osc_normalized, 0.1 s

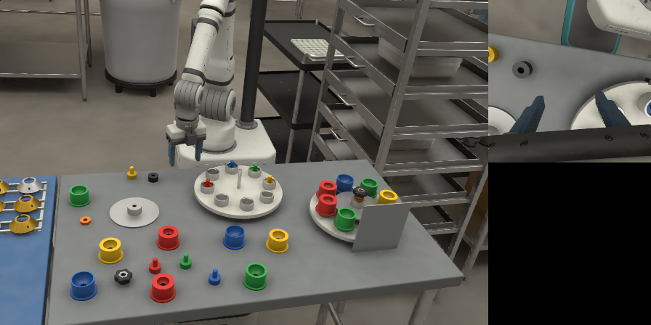R 303 -135 83, -5 0 -100, -28 96 1, 74. Base. Camera 1642 -316 912, -82 23 -52, 21 97 10

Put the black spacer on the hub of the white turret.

[-0.024, -0.129, -0.044, 0.007, -0.010, 0.051, -0.35, 0.000, 0.000, 0.000]
